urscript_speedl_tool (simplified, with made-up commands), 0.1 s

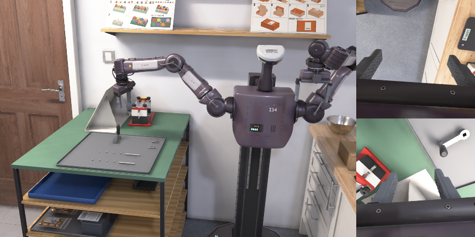R -294 574 1914, 4 98 17, -60 16 -79, 62. L 565 395 1425, 0 100 0, 99 0 -12, 110. Base. Camera 779, 1 33 95, 100 -2 0

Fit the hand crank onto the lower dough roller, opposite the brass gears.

right: speedl(in_tool([0.020, 0.159, 0.035, 0.53, -0.07, -1.66]), a=5)
right: rq_move(162)
left: speedl(in_tool([-0.003, 0.001, 0.001, 0.00, 0.00, 0.00]), a=5)
left: rq_move(0)
set_base([0.000, 0.000, 0.00])
